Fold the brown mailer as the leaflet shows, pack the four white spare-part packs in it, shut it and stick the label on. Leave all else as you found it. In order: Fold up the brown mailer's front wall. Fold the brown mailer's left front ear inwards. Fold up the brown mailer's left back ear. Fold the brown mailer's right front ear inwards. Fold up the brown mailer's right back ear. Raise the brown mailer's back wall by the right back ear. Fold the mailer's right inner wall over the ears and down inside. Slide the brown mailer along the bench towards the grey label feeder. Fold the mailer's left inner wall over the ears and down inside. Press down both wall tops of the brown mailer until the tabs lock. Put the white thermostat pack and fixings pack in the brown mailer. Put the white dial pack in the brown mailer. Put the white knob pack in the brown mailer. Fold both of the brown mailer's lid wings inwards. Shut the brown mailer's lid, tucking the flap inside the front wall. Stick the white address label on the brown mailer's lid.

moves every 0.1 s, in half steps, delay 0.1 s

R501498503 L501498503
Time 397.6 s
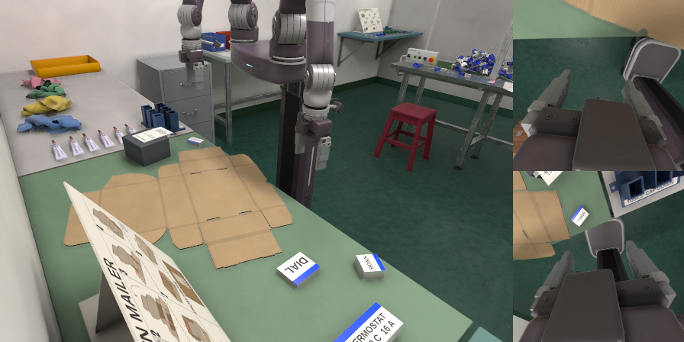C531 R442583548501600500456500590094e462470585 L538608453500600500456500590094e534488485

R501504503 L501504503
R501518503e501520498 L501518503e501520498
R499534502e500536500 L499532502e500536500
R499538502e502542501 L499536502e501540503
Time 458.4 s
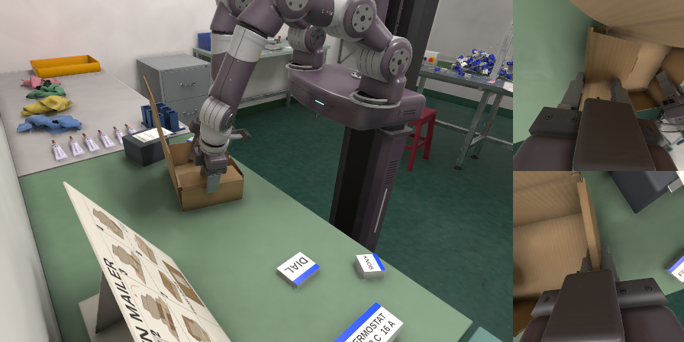C531 R445628492457589483462500593013e483510510 L467616436486596523463473589050e511503437

L502518504467502481500
L503522499469502486500
L505522496480502491500
hold
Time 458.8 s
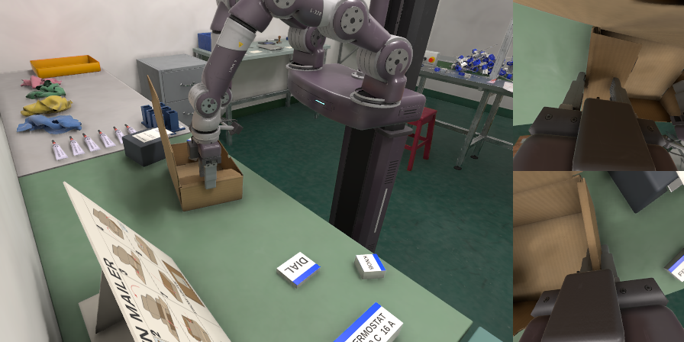C531 R445628492457589483462500593013e483510510 L467616437497600504462496592046e508504445

L507522492495500497500
hold
hold
L505508496510500503500
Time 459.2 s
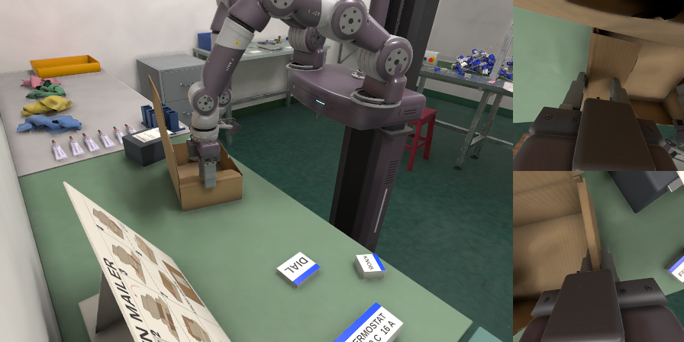C531 R445628492457589483462500593013e483510510 L466616437498600503462497592047e508504445

L504498500523500509500
L504490500531500511500
L505484499531500514500
L504488498522500510500
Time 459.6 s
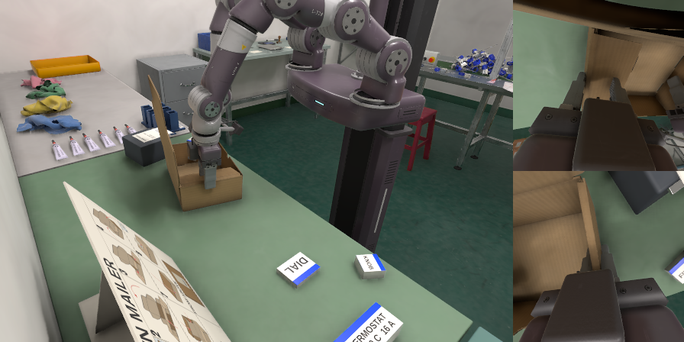C531 R444628492457588482461500592013e483509511 L466615437492597521463478590046e511503437

L503496499507500504496
L502506501489500496500
L503516502472500488494
L505522499463500483500
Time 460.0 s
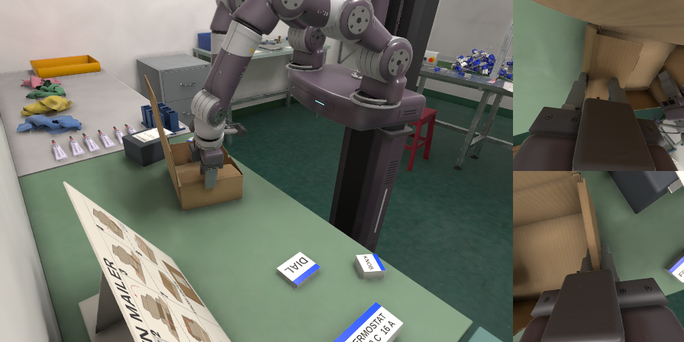C531 R445628492457588482462500592013e483509510 L467615437491597521463477590037e510503439

L504524498465500484500
L502518497477500491500
hold
hold
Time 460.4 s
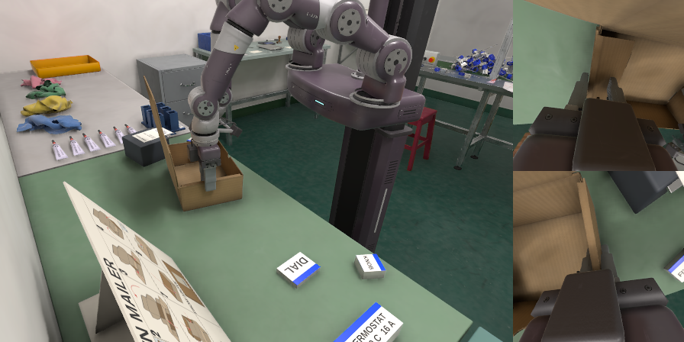C531 R445628492457589483462500592013e483509510 L467619436499600501462498593036e508505445

hold
hold
L504506498494498515500
L504512498490498529497
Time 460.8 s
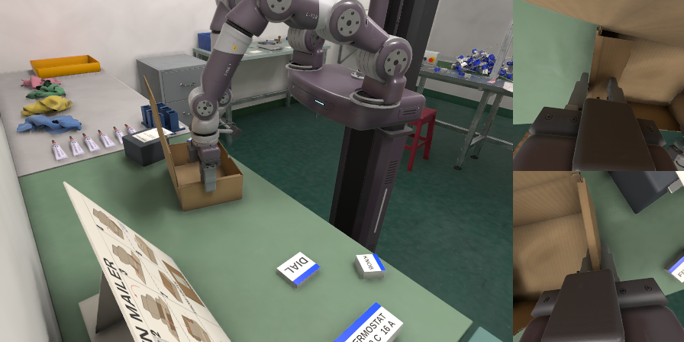C531 R444628492457589483462500592013e483509510 L467619436498600501462499593036e508504445

L505516499489500535500
L506516497491500536500
L504516498492500534500
L505514496491500532497
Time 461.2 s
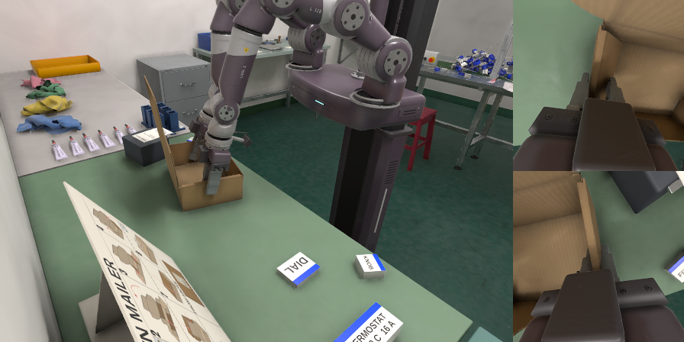C531 R445628492457589482462500592013e483509510 L467623436472596494462495592033e510503446

L505514496490500524500
L505514496492498518500
L504512498491498511500
L504512498491498504495
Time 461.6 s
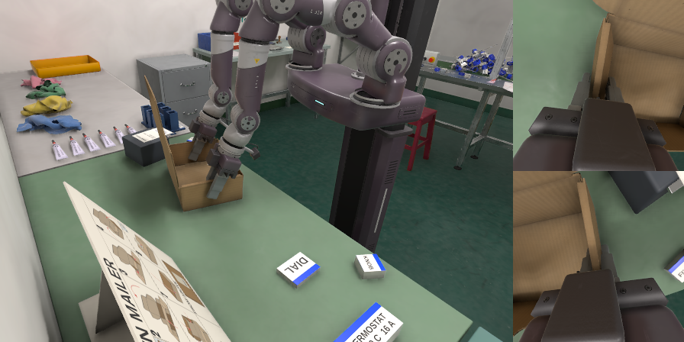C531 R445628492457589482462500592013e483509510 L468626435456589488462494593031e509507446

L505510496493498500500
L505508496494498499494
L506510494494500499500
L507512492495500497490
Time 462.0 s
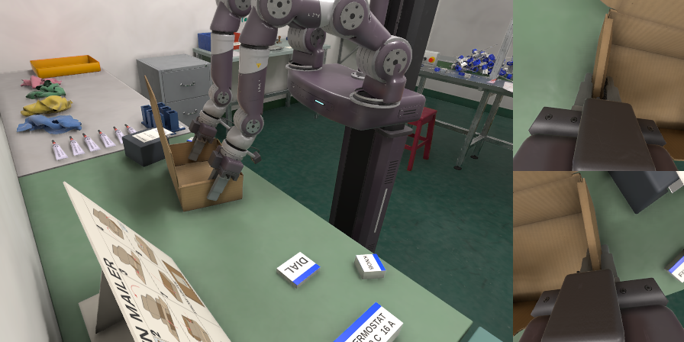C531 R445628492457589482462500592013e483510510 L468627435455588484462498592023e508508447

L507514492
L507518492
L507522492
L507526492
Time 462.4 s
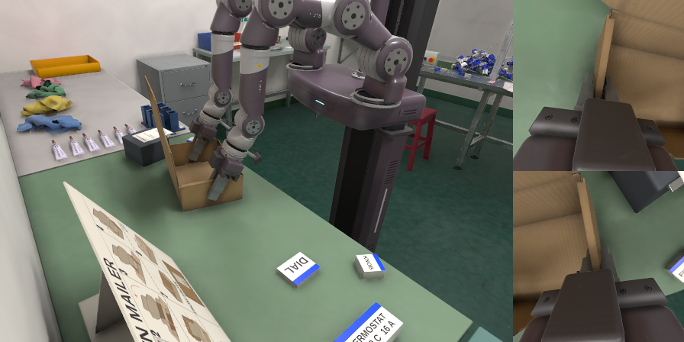C531 R445628492457589482462500592013e483510510 L468627435455588485463496593019e508508446

L507534492493498496493
L507540492
L507546492
L508550491491498495506
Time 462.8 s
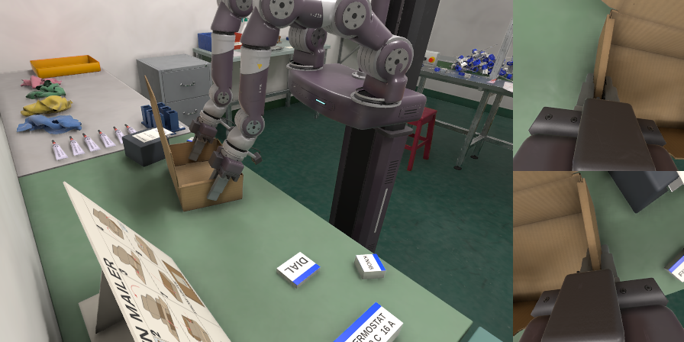C531 R445628492457589483462500592013e483510510 L468627435454588485463496593019e508509446

L508552491
L508552491
L509552492
R498502496500500500500 L498502496500500500510
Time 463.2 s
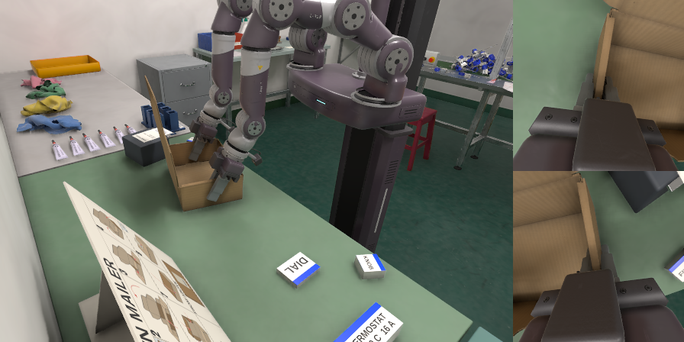C531 R445628492457588482462500593013e483510510 L468627435453587484463497593020e508510446

L498502496
hold
hold
hold
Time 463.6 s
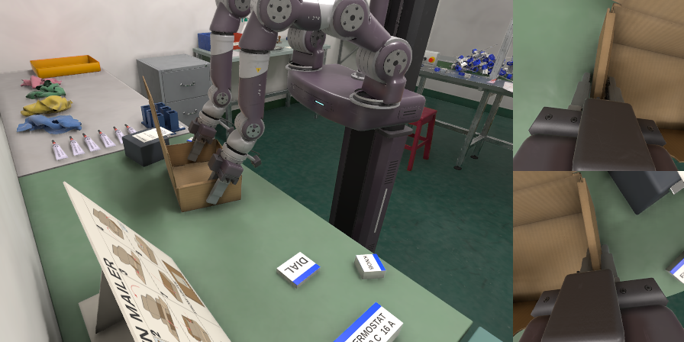C531 R444628492457589483462500593013e483510510 L467628434453587485463496593030e508510446

L502496501500500500490
L502498501500500500500
hold
hold
